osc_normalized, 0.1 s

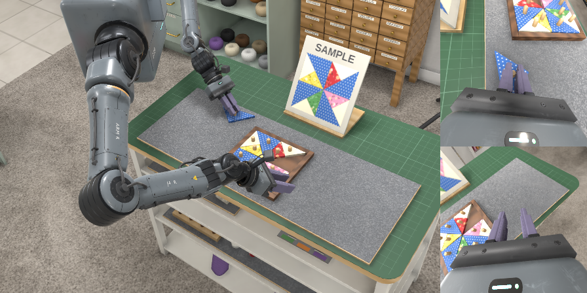R 440 -270 154, 74 30 -60, 37 -93 0, 30. L 264 176 39, 53 -58 -62, -74 -67 0, 11. Base. Camera 420 -1189 1217, -12 70 -70, 99 7 -9

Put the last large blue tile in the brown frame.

[0.000, 0.000, 0.000, 0.000, 0.000, 0.000, 0.35, 0.000, 0.000, 0.000, 0.000, 0.000, 0.000, 1.00, 0.000, 0.000, 0.000]
